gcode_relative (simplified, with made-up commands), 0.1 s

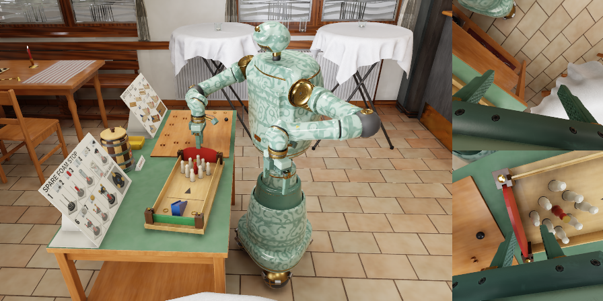R 430 -80 144, 2 0 -100, 59 81 1, 42. L 337 422 199, 0 0 -100, 0 100 0, 110. Base. Camera 957 1257 942, -39 -77 -51, -89 46 -2

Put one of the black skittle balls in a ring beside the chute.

T1 G91 G1 X-9.4 Y-20.3 Z-2.2
